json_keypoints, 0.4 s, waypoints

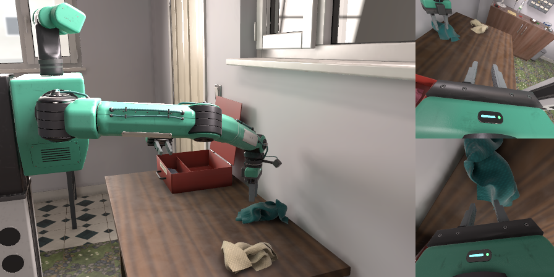R 729 -127 72, -1 0 -100, -61 -80 0, 43. L 457 158 203, 5 -92 -40, -99 -11 13, 34. Base. Camera 130 -1332 618, 32 92 -23, 94 -33 -2
{"right": {"points": [730.1, -127.6, 191.9, 748.4, -102.4, 71.9, 710.5, -152.3, 72.0]}, "left": {"points": [450.2, 267.9, 250.7, 430.3, 155.1, 206.2, 483.0, 161.1, 199.5]}, "base": [0.0, 0.0, 0.000]}

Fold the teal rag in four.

{"right": {"points": [729.3, -130.8, 163.3, 752.1, -109.0, 43.4, 706.1, -151.6, 43.2]}, "left": {"points": [427.8, 255.3, 216.8, 404.2, 138.0, 189.7, 454.9, 139.0, 188.8]}, "base": [-0.2, 0.2, 0.001]}
